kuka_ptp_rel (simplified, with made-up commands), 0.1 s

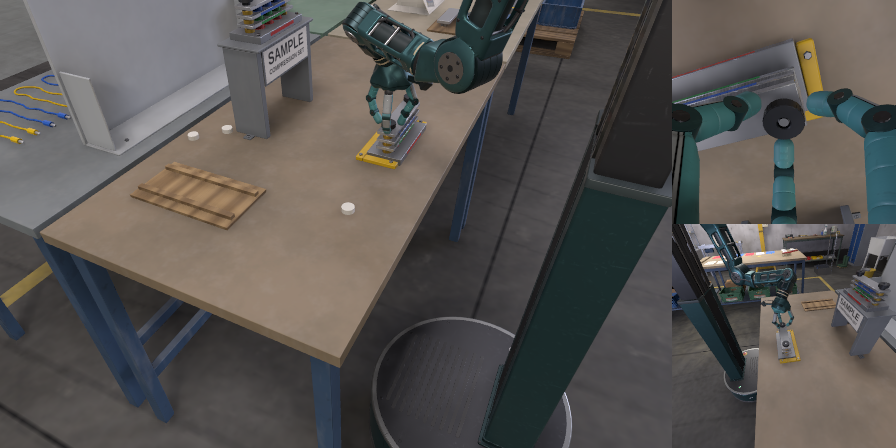R joints 23 9 89 -39 -110 -77, 349 -188 900, 0 0 -100, 72 69 0, 43, tips 0 -30 152, 26 15 153, -25 15 152. Torso joints 828. Base. Camera -4 763 1442, 35 -67 -65, -89 -45 -2

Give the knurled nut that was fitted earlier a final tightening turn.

PTP_REL {A1 0.32, A2 0.02, A3 1.22, A4 -0.54, A5 0.22, A6 -2.35}
GRIP(42.6)
